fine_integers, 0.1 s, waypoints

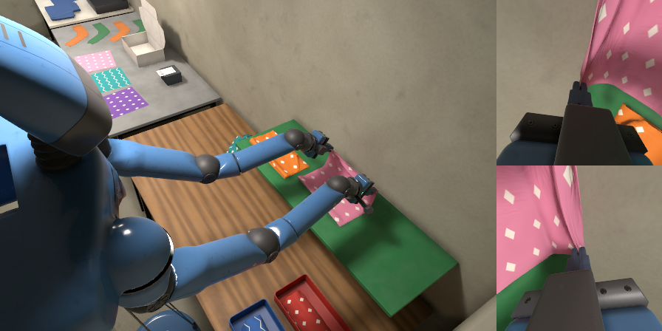R 889 -127 403, 83 0 -56, 56 0 83, 3. L 885 102 428, 83 0 -56, -56 0 -83, 2. Base. Camera 79 -577 1348, 38 59 -72, 85 -52 2
88925,-12719,40328,16339,16331,8708,267,88498,10157,42787,-16333,16304,-8657,188,0,0,0

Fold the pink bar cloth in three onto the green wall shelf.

86509,-12733,39962,16398,16393,8637,452,85319,10141,42507,-16421,16415,-8570,33,0,47,0
